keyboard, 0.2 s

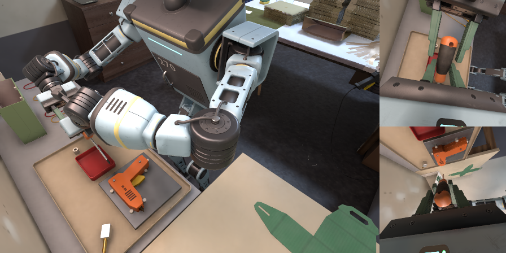R -351 486 497, 62 50 -61, 70 0 71, 48. L -331 502 478, -43 80 42, 69 0 72, 31. Base. Camera 712, 1 71 70, 100 -1 0

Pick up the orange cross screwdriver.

R> x33 L> x31
